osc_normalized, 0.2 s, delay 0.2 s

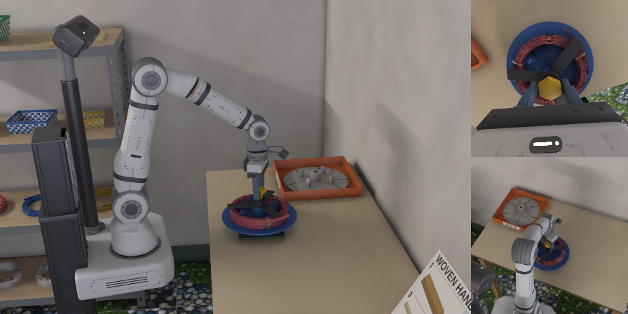R 474 0 134, 0 0 -100, -47 -88 0, 51. Base. Camera 45 -1660 1002, 19 90 -40, 97 -23 -4

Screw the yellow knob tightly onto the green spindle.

[0.000, 0.000, 0.000, -0.001, 0.000, -0.010, 0.99, 0.000, 0.000, 0.000]
